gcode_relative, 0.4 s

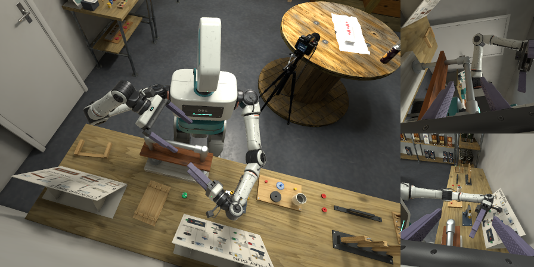R 366 -83 506, 28 77 -57, 94 -34 0, 128. L 432 -43 311, -67 -74 1, 1 0 100, 65. Base. Camera 752 -31 1194, -50 2 -87, -3 100 5

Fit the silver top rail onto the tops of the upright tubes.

T2 G91 G1 X8.0 Y4.7 Z0.0 A0.0 B0.0 C1.2 S65.4
